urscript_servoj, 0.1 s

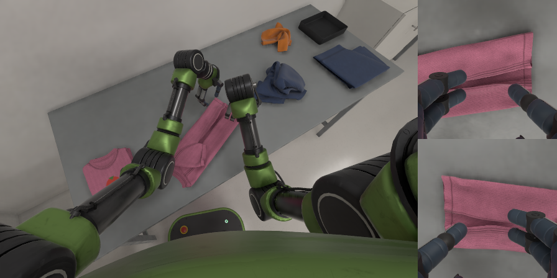R joints -8 6 120 -22 -90 -144, 528 -192 122, 6 6 -100, -84 54 -2, 44, tips 0 -31 145, 12 30 147, -12 30 147. L joints -27 33 79 25 -79 150, 607 -114 122, -7 -6 -100, 49 -87 2, 45, tips 0 32 145, 12 -31 147, -12 -31 147. Torso joints 604. Base. Camera 96 -12 789, 43 -8 -90, -18 -98 0
servoj([-0.1415, 0.0989, 2.0914, -0.3890, -1.5626, -2.5214]) # right
rq_move(165) # right
set_thumb([0.000, -0.031, 0.145]) # right
set_index([0.012, 0.030, 0.147]) # right
set_middle([-0.012, 0.030, 0.147]) # right
servoj([-0.4745, 0.5757, 1.3765, 0.4423, -1.3734, 2.6267]) # left
rq_move(163) # left
set_thumb([0.000, 0.032, 0.145]) # left
set_index([0.012, -0.031, 0.147]) # left
set_middle([-0.012, -0.031, 0.147]) # left
set_torso([0.604])
set_base([0.000, 0.000, 0.0000])

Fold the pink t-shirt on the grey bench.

servoj([-0.1432, 0.1084, 2.1012, -0.3899, -1.5808, -2.5274]) # right
rq_move(166) # right
servoj([-0.4751, 0.5823, 1.3885, 0.4404, -1.3897, 2.6352]) # left
rq_move(164) # left
set_thumb([0.000, 0.031, 0.145]) # left
set_torso([0.586])
set_base([0.000, 0.000, -0.0002])
